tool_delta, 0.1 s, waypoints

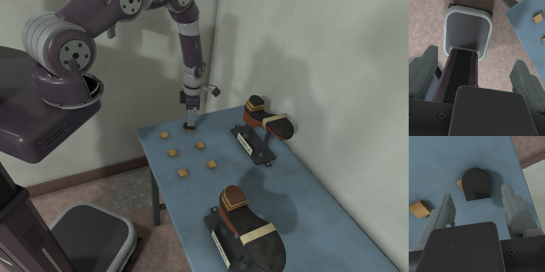R 6 672 808, -1 100 -1, -13 0 99, 61. L -304 358 825, 0 100 0, 93 0 -36, 94. Base. Camera 730, 6 69 72, 100 -9 0

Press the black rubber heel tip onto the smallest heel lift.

R500500508500500500488 L500500500500500500500 B500500500
